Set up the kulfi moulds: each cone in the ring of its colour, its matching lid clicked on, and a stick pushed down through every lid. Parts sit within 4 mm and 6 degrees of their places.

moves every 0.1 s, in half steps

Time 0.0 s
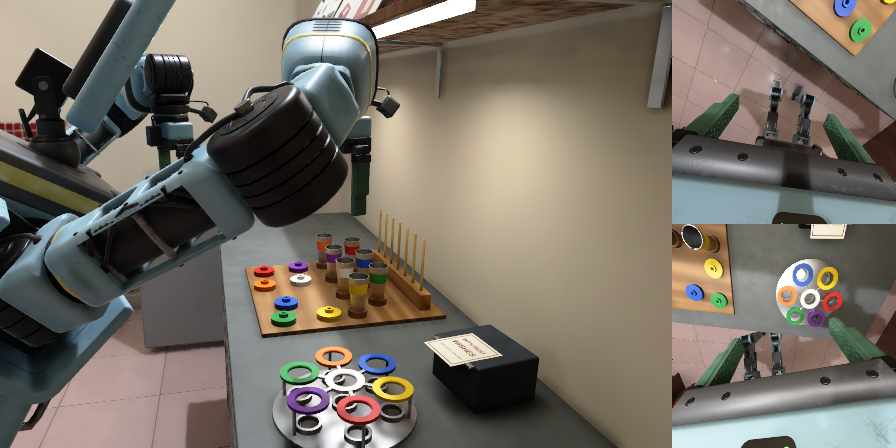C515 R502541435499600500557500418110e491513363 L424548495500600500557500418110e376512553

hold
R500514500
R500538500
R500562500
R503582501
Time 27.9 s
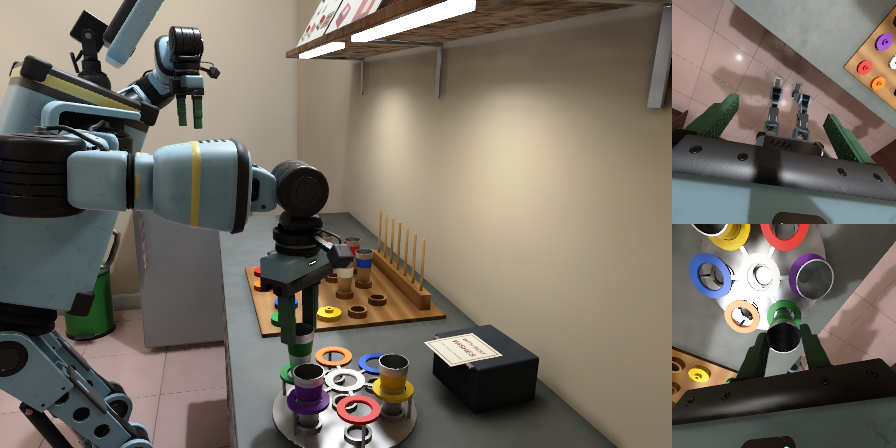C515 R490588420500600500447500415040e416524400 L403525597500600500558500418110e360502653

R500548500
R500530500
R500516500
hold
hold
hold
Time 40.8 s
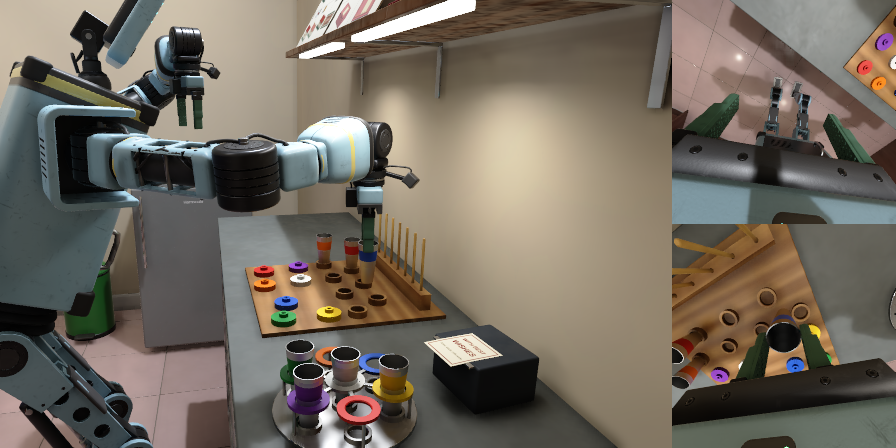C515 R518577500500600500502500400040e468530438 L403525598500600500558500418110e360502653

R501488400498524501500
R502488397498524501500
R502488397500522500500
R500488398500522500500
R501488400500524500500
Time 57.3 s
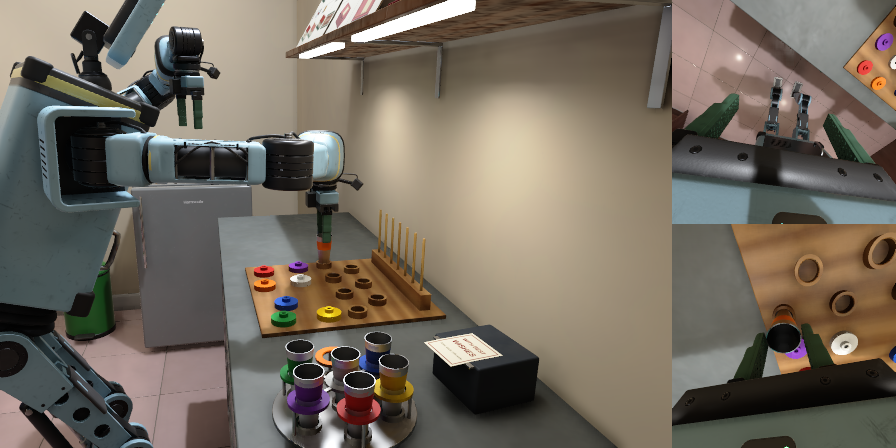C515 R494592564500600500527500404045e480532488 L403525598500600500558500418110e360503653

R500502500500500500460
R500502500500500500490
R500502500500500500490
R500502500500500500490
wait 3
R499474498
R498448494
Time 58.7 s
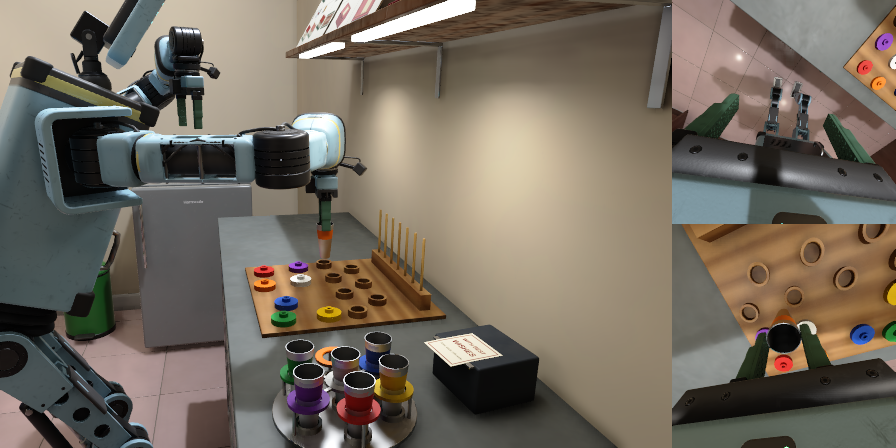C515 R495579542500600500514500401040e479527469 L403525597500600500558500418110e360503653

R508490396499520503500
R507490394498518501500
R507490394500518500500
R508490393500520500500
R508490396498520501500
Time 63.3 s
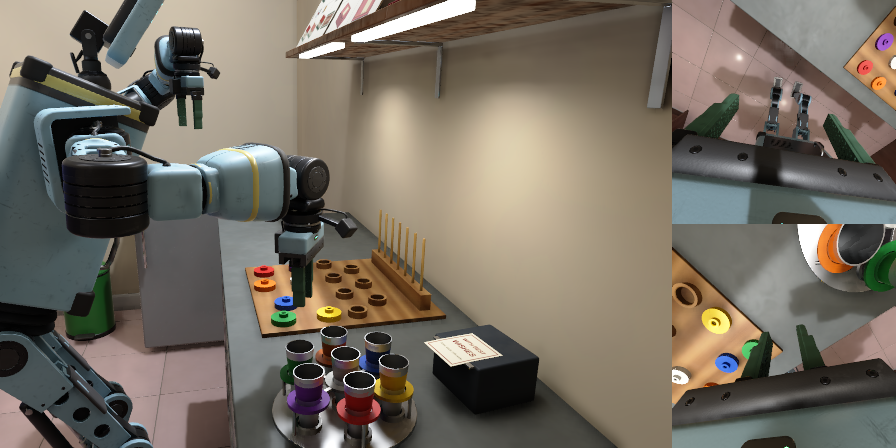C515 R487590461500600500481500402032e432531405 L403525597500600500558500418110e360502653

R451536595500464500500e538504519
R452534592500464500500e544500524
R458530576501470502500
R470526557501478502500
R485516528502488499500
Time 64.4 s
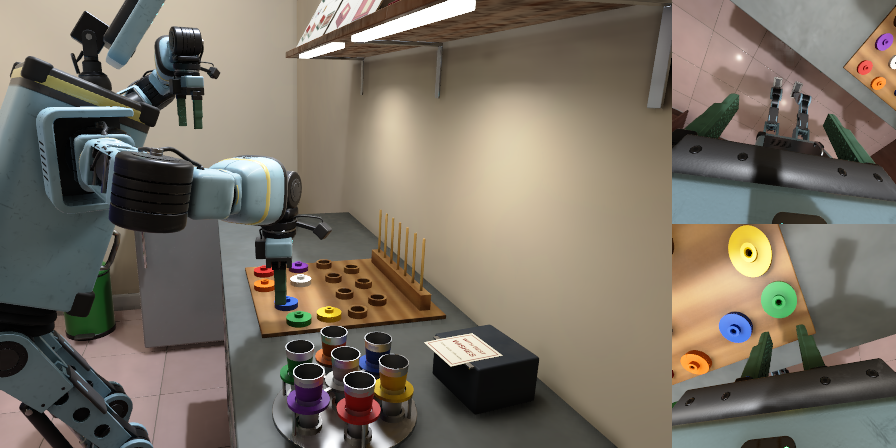C515 R476598481500600500509500400032e444531412 L403525598500600500558500418110e360503653

R534500502
R539500502500498500500
R534500502
R520500502
hold
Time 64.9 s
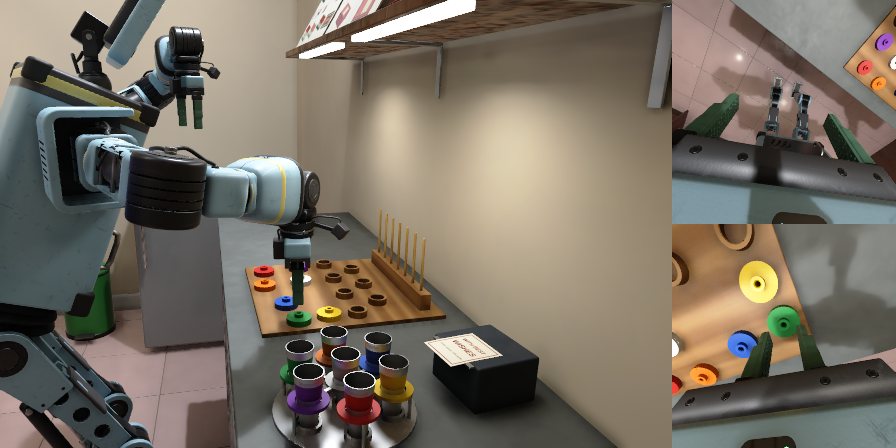C515 R484598482500600500509500400032e447531415 L403525598500600500558500418110e360503653

hold
R500516500
R503534501
R503540501
R500538500498500501468
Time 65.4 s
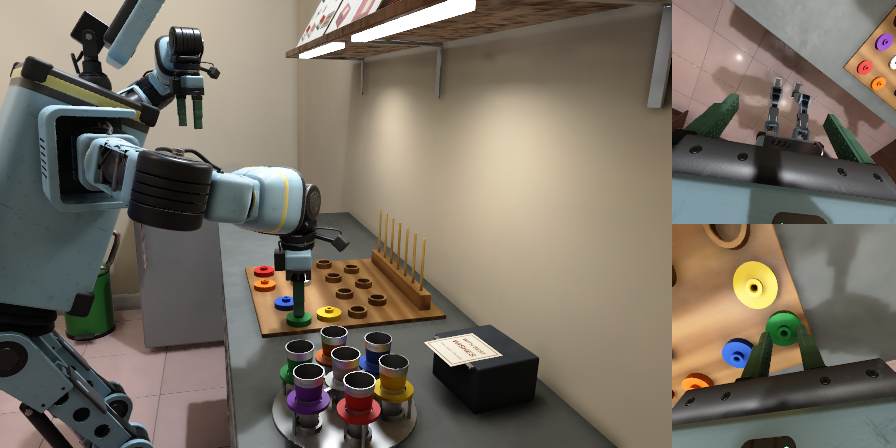C515 R485605482500600500509500400032e448531416 L403525598500600500558500418110e360503653

R500524500
R500510500
R500502500
hold
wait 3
R499478498
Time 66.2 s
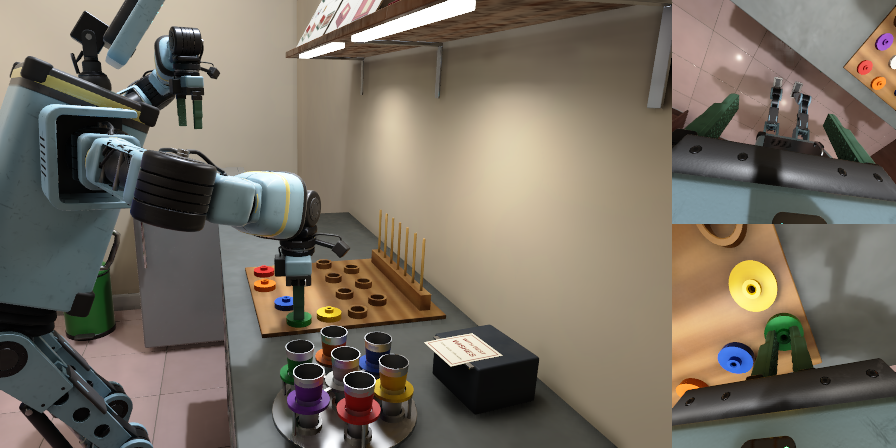C515 R484607482500600499509499400017e449532416 L403525598500600500558500418110e360503653

R500454493502502499500
R506442468501510497500
R511444439498520494500
R514452420497528492500e439502460
R514460413497532492500e440510465
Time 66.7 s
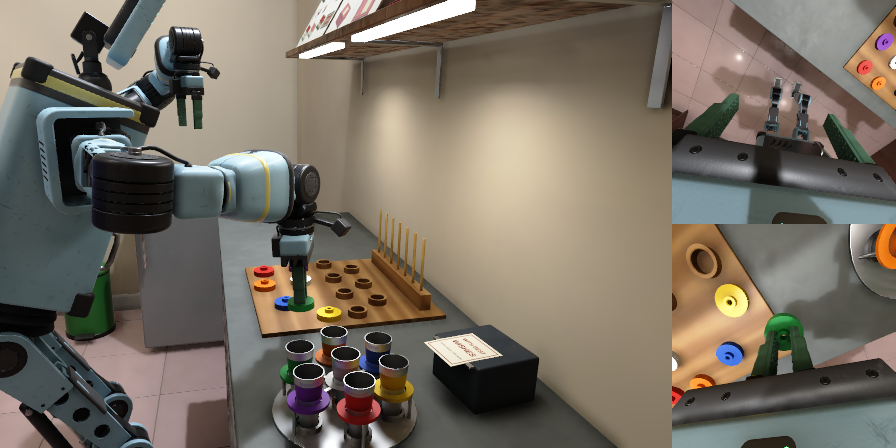C515 R487594471504600499496499400017e439531409 L403525598500600500558500418110e360503653

R516462409497532492500
R518464408498532489500
R516468409496532490500
R516466409497532492500e453504482
R515470408497532492500e455510486
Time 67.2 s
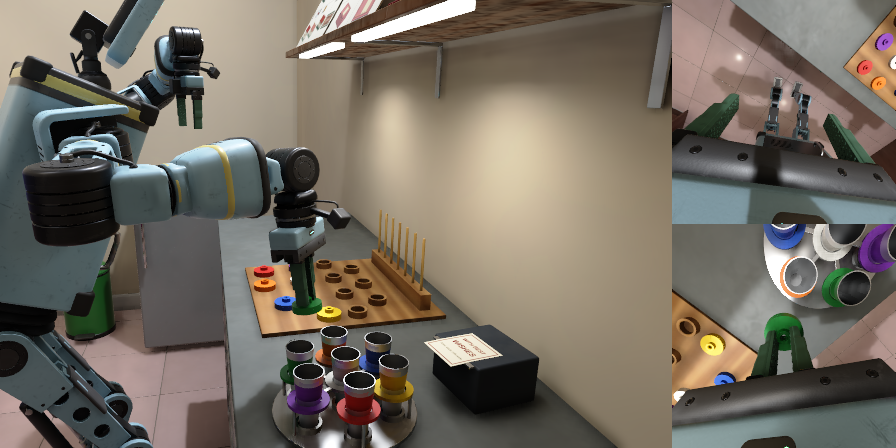C515 R492583443512599494463499407017e423532402 L403525598500600500558500418110e360502653

R516476409496532490500e462508488
R513482423497526492500
R510484444498520494500
R504496469
R502498492499502498500
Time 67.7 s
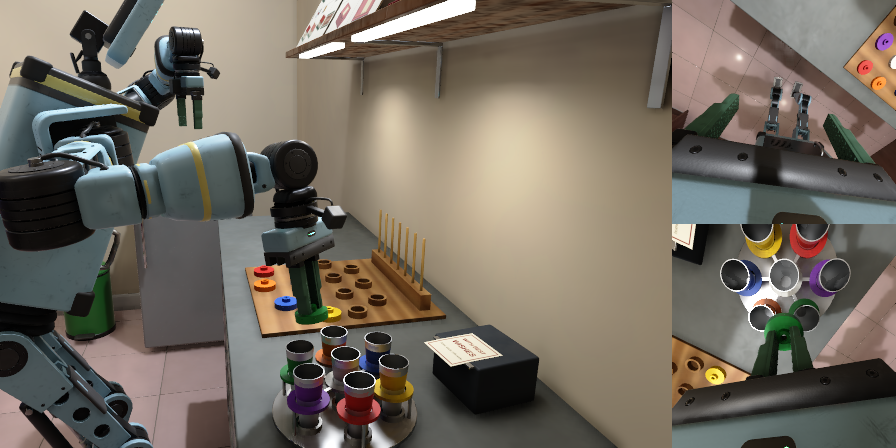C515 R494579428516598490447500415017e416533400 L403525597500600500558500418110e360503653

hold
hold
R484510479
R470520460e454508491
R473524465e464510495
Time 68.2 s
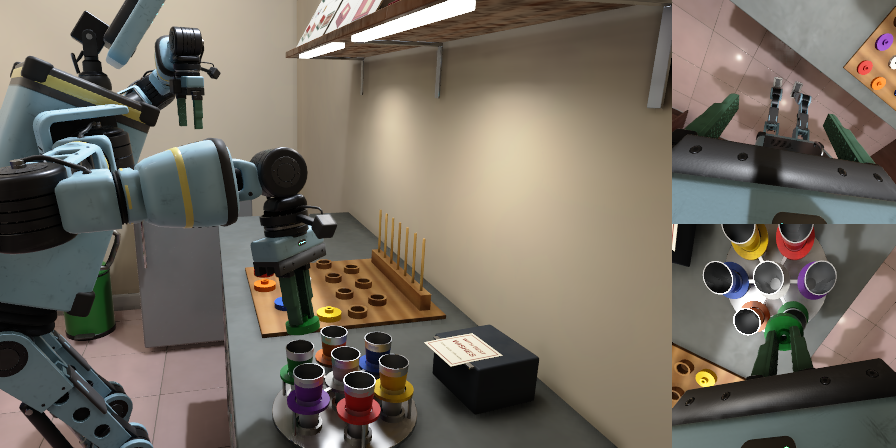C515 R490582422516598490447500415017e411533399 L403525598500600500558500418110e360503653

R486522481
R495520492
R501518497
R507512496
R510506494501500502500
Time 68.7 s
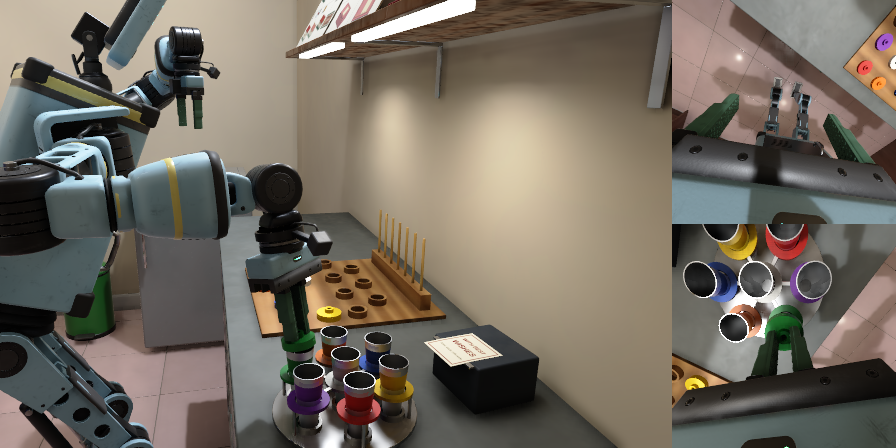C515 R490586420516598490447500415017e408534398 L403525598500600500558500418110e360503653

R508504495505500508500
R503504498511500517500
R500506500513500520500
R499508503513500520500
R498512501
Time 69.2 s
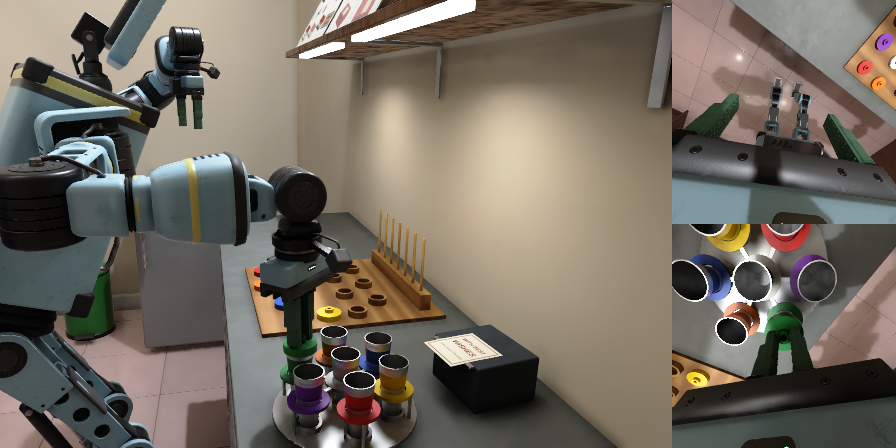C515 R491588420501600500447500415017e415533400 L403525597500600500558500418110e360503653

R498514501502500503500
R498516501e500508500
R498522501
R500522500
hold
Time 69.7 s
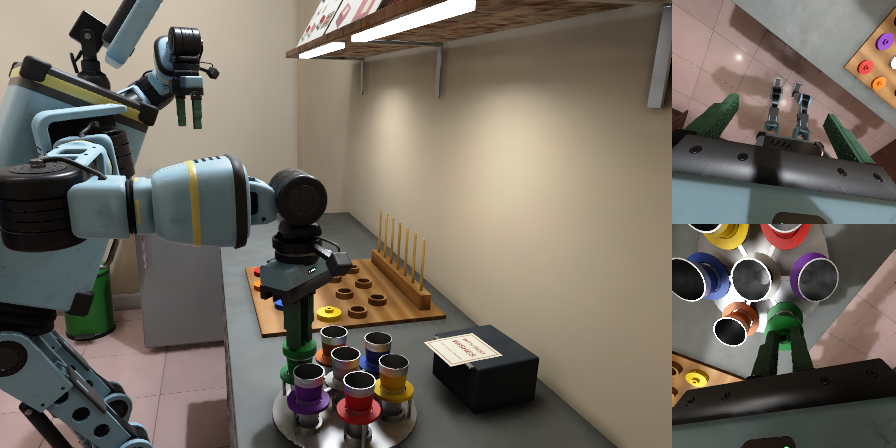C515 R490589420501600500447500415017e416534400 L403525598500600500558500418110e360503653

hold
hold
R499510498501500502516
R500496500
R501474509501498502500
R503454524500494500500
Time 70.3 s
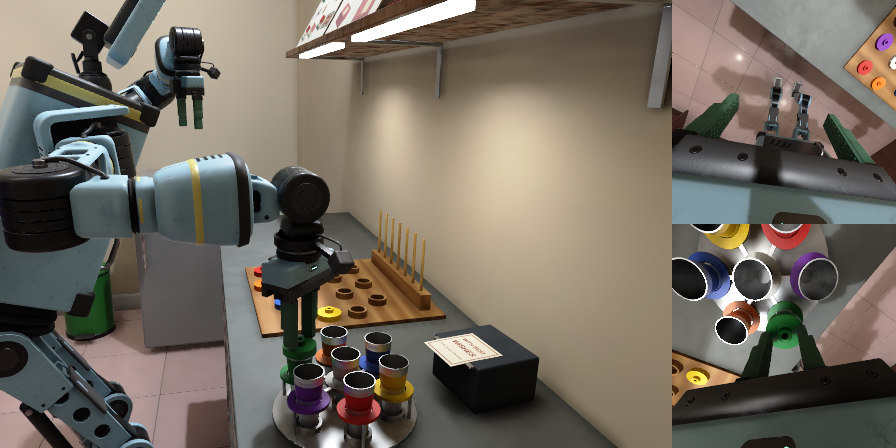C515 R491587421500600500447500415033e416533400 L404525597500600500558500418110e360503653

R508466561499484498500e529500508
R513492596500472500500e546502513
R514510609500468500500e557498519
R514518609500468500500e558494520
R513526607500468500500
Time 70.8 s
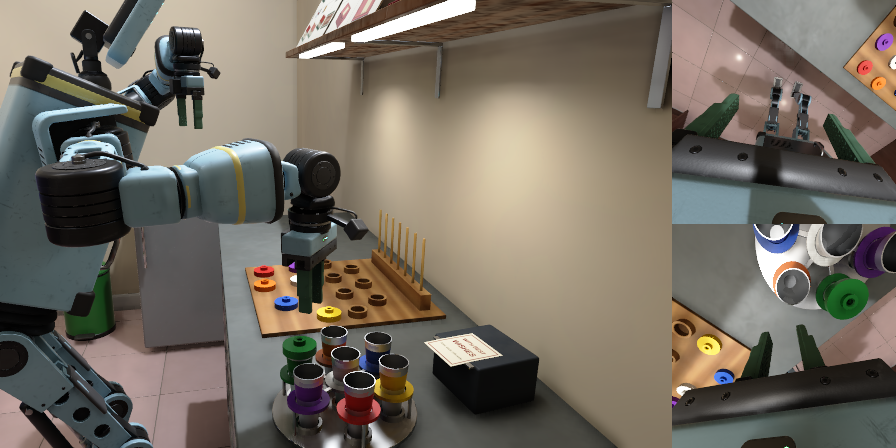C515 R494585445500600499469499405033e428532404 L403525598500600500558500418110e360502653

R515526606502468499500
R512530606500468500500
R512532606500468500500
R514532605500468500500
R515530602502468499500
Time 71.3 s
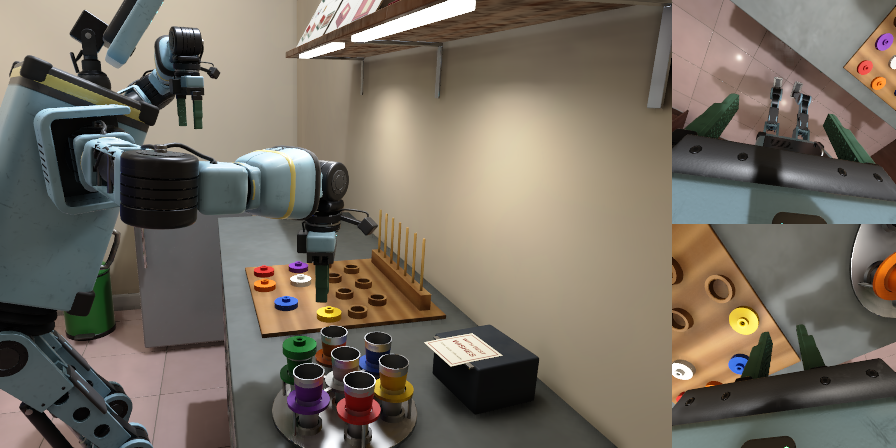C515 R497593474500600499499499400033e448530415 L403525597500600500558500418110e360502653

R512528587502472499500
R508526566500478500500
R504516533
R501506509
hold
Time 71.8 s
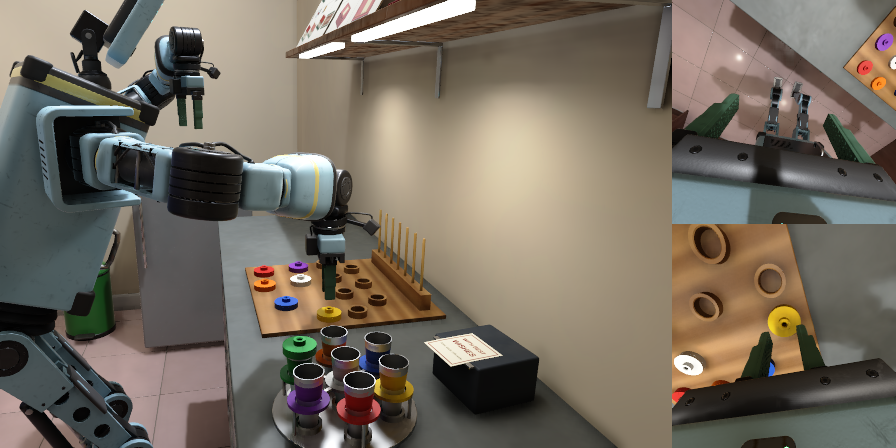C515 R499598488500600500515500401033e458530424 L403525598500600500558500418110e360502653

hold
R502518499
R502536499
R502542499
R500536500500500500467
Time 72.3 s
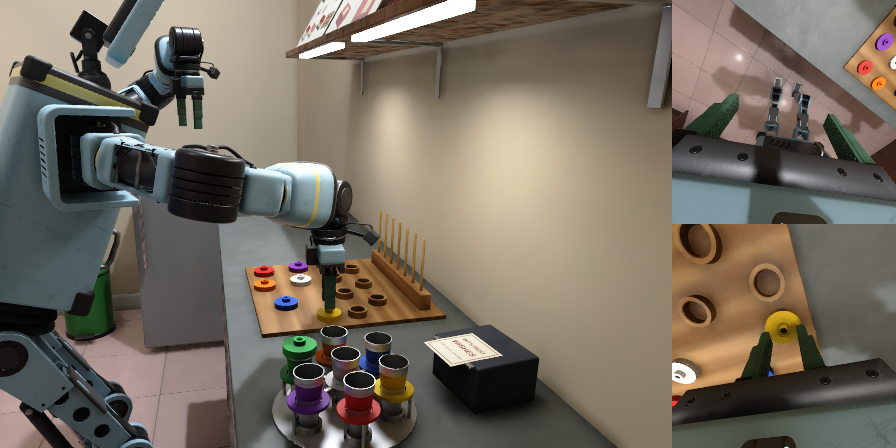C515 R499603488500600500515500401033e458531425 L403525598500600500558500418110e360502653

R500524500
R500510500
hold
hold
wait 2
R501478494
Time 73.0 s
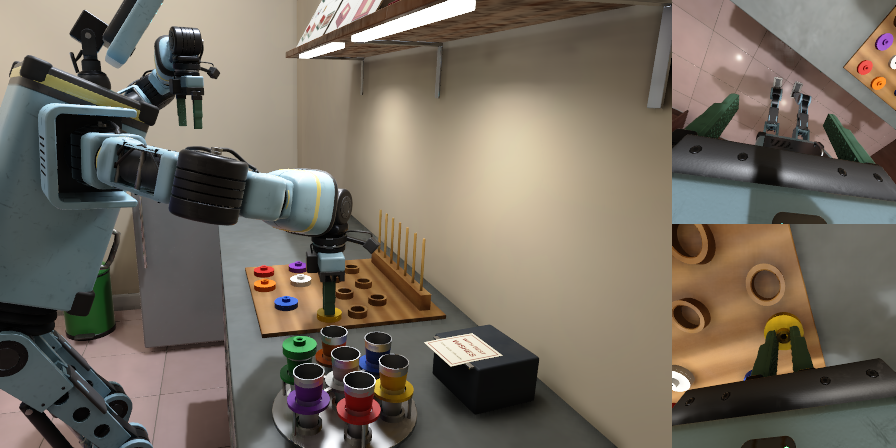C515 R499607488500600500515500401017e459532425 L403525597500600500558500418110e360502653

R505454482501504497500
R521446454500514496500
R532454423500524496500
R538460410498528494500
R537464408497528492500
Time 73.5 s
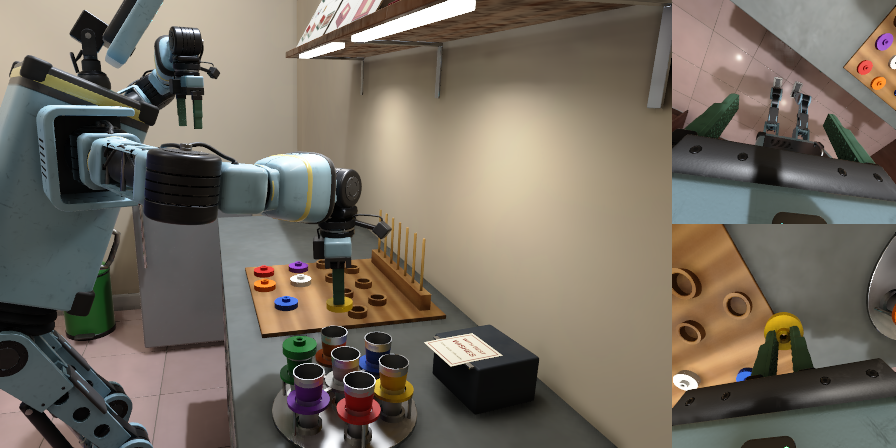C515 R504596476503600500502500400017e451530417 L403525598500600500558500418110e360502653

R538462410497526492500
R540462409497528492500e472504478
R539464407497528492500e475506483
R539464404497528492500e480504484
R540466406499528491500e486500490
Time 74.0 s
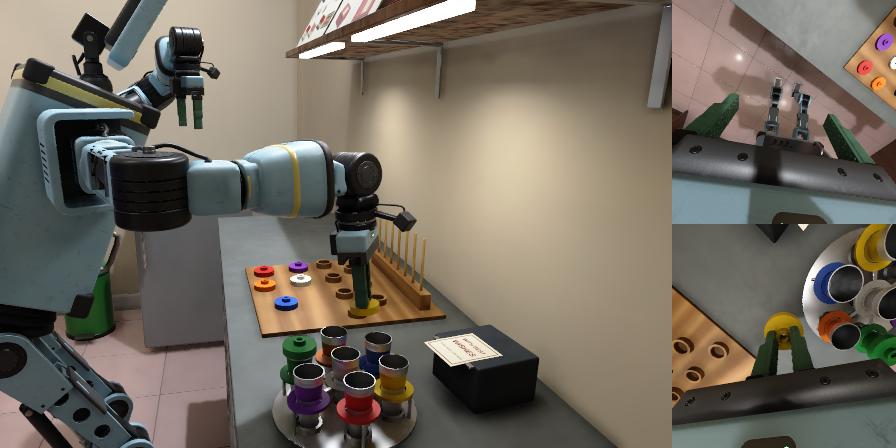C515 R515586451510599496476498403017e443530412 L403525598500600500558500418110e360503653

R541476403497528492500e493500493
R540484402497528492500e498500497
R539488407497526492500e500498500
R534490419498522494500e504498502
R525490439498518494500e507498503
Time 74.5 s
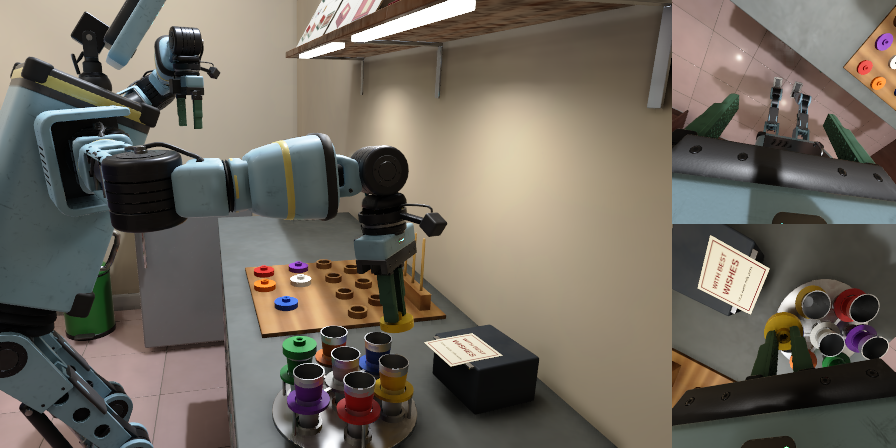C515 R527580423515598491450500413017e443530411 L403525597500600500558500418110e360503653

R515494467498510497500e504500502
Re503500501
hold
hold
R480512479
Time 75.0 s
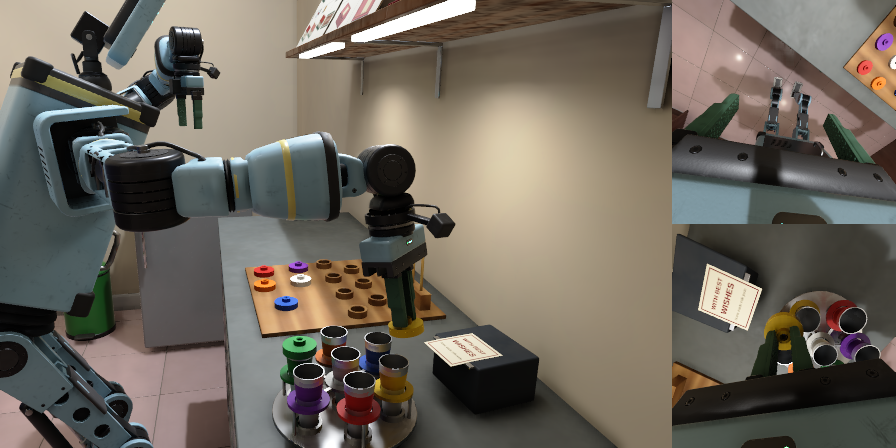C515 R528579419516598490447500415017e443530412 L403525598500600500558500418110e360503653

R464522461
R469524465
R486522481
R496522493
R501518497
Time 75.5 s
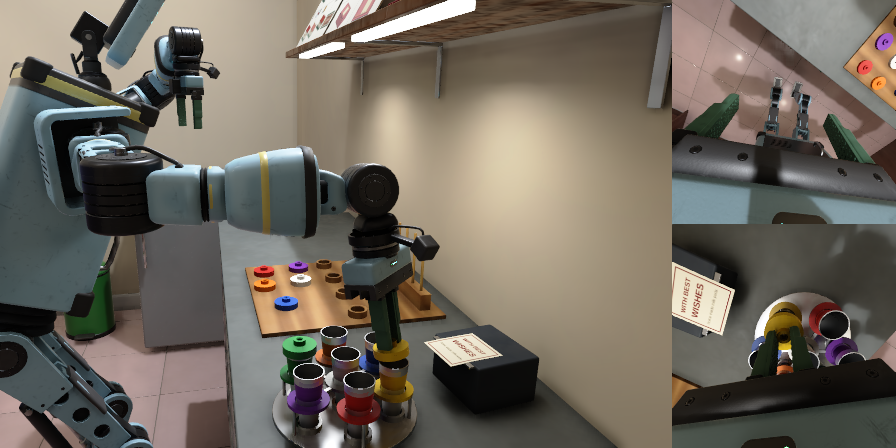C515 R523584412516598490447500415017e437531408 L403525597500600500558500418110e360503653

R505510497
R510504494501500502500
R508504495505500508500
R503506498511500517500
R500508500513500520500
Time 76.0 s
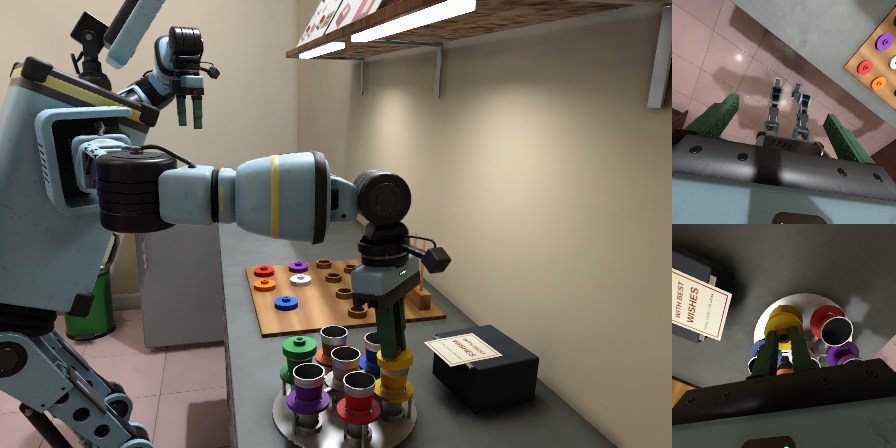C515 R524587411512599493447500415017e441530410 L403525597500600500558500418110e360503653

R498508501513500520500
R497510502507500512500
R498514501
R498516501
R500520500501500502500
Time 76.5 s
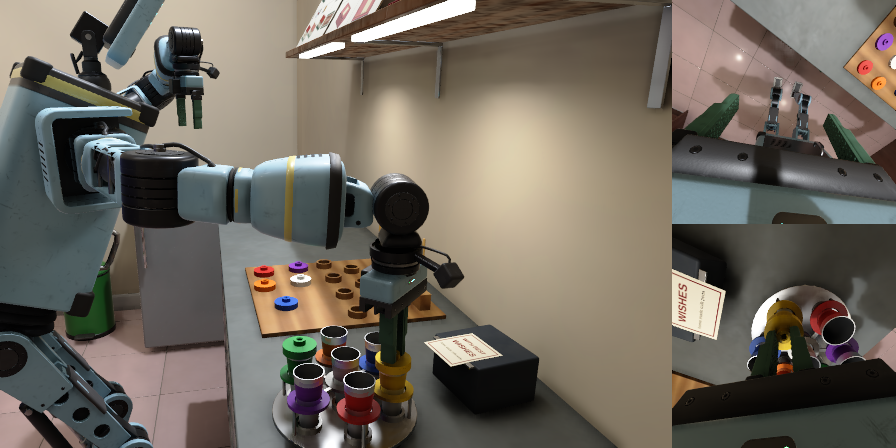C515 R524589411501600500447500415017e446530414 L403525598500600500558500418110e360503653

R500520500
R500520500
hold
hold
R500510500499500503515
R498498501
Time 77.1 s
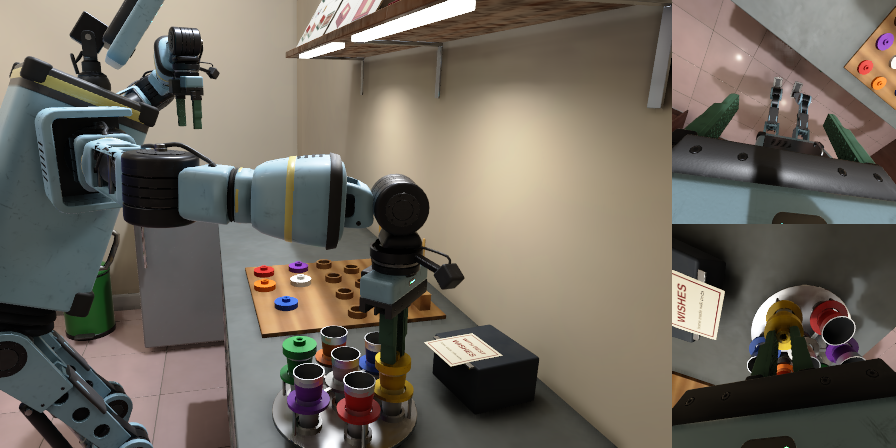C515 R524589411500600500447500415018e447530414 L403525598500600500558500418110e360503653

R496474505
R489454516502496499500
R474464549502488499500
R458486580500480500500e468508475
R450502593500476500500e469512477
